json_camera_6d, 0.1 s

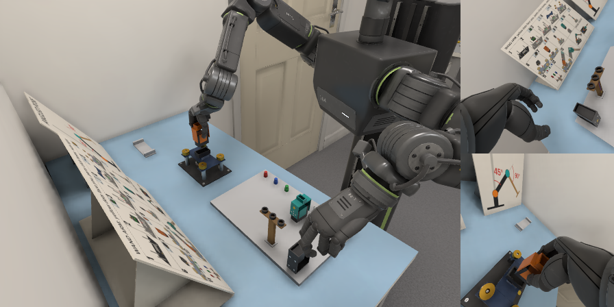R -89 -61 845, 4 82 58, -66 -41 63, 15, tips 12 25 104, 19 53 106, 5 53 105, -9 36 47, -18 35 43. L 155 151 470, 4 82 58, 96 -20 21, 32, tips 13 -17 105, 20 -62 105, 5 -62 105, -9 -34 56, -18 -33 50. Base. Camera 557, -4 -82 -57
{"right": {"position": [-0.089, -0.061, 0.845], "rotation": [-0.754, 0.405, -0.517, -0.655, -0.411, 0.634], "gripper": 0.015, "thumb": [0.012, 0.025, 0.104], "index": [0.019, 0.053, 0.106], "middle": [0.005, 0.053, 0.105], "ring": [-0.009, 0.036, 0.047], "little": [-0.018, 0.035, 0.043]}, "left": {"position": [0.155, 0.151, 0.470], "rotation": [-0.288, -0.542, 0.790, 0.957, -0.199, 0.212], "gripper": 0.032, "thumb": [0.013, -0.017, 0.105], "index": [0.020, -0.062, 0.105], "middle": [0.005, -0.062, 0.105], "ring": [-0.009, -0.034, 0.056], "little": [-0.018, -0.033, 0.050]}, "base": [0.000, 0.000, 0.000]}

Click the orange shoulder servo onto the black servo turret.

{"right": {"position": [-0.090, -0.051, 0.854], "rotation": [-0.776, 0.389, -0.496, -0.630, -0.426, 0.650], "gripper": 0.000, "thumb": [0.013, 0.043, 0.098], "index": [0.018, 0.043, 0.102], "middle": [0.005, 0.046, 0.102], "ring": [-0.009, 0.037, 0.046], "little": [-0.018, 0.035, 0.043]}, "left": {"position": [0.155, 0.151, 0.470], "rotation": [-0.288, -0.542, 0.790, 0.957, -0.199, 0.212], "gripper": 0.032, "thumb": [0.013, -0.017, 0.105], "index": [0.020, -0.061, 0.105], "middle": [0.006, -0.062, 0.105], "ring": [-0.009, -0.034, 0.056], "little": [-0.017, -0.033, 0.050]}, "base": [0.000, 0.000, 0.000]}
